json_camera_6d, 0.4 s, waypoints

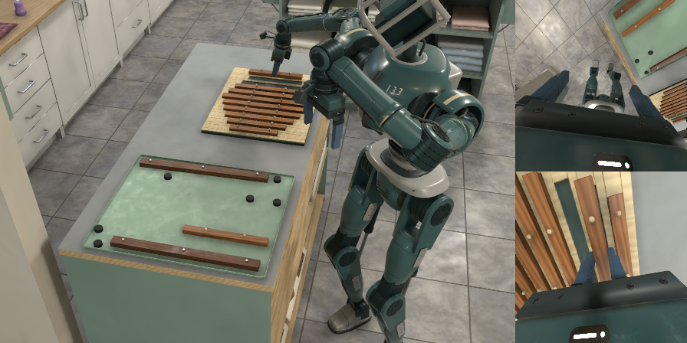R 74 -414 2469, -18 74 65, 24 -61 75, 25. L 157 -100 1468, 1 78 63, -49 -55 68, 110. Base. Camera 1297, -1 -78 -63
{"right": {"position": [0.074, -0.414, 2.469], "rotation": [-0.956, -0.287, 0.066, 0.236, -0.614, 0.754], "gripper": 0.025}, "left": {"position": [0.157, -0.100, 1.468], "rotation": [-0.873, 0.316, -0.371, -0.487, -0.546, 0.682], "gripper": 0.110}, "base": [0.000, 0.000, 0.000]}

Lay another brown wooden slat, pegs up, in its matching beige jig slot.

{"right": {"position": [0.074, -0.412, 2.472], "rotation": [-0.956, -0.287, 0.065, 0.236, -0.617, 0.751], "gripper": 0.000}, "left": {"position": [0.157, -0.099, 1.468], "rotation": [-0.873, 0.316, -0.371, -0.487, -0.546, 0.682], "gripper": 0.110}, "base": [0.000, 0.000, 0.000]}
